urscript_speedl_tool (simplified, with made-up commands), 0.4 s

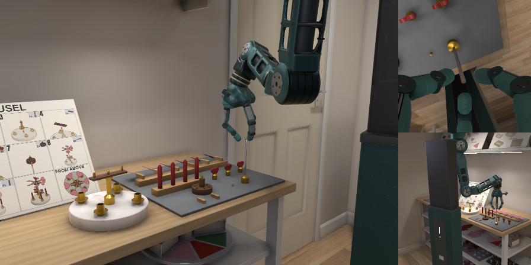R 143 204 1041, 22 98 -3, 96 -22 -16, 29, tips 0 -23 152, 20 11 153, -20 11 152. Base. Camera 1162, 0 18 98, 100 0 0

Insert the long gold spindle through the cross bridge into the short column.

speedl(in_tool([0.000, -0.034, 0.151, 0.00, 0.00, 0.00]), a=5)
rq_move(205)
set_thumb([0.000, 0.000, 0.000])
set_index([0.000, 0.000, 0.000])
set_middle([0.000, 0.000, 0.000])
set_base([0.000, 0.000, 0.000])
